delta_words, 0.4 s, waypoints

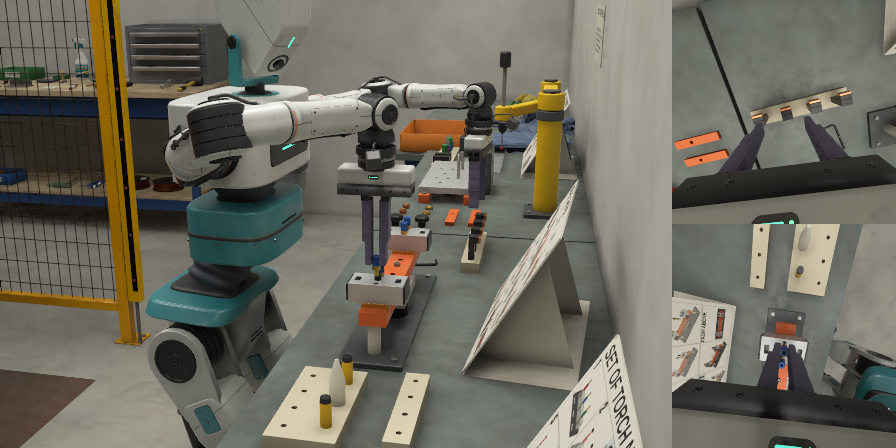R 65 461 1361, 0 100 0, -97 0 25, 14. L 346 512 1956, 0 100 0, -35 0 -94, 75. Base. Camera 649, 0 28 96, 100 1 0

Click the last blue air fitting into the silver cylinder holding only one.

R left 1 down 6 near 2 tipaway 0 close 14 L right 0 B500500500
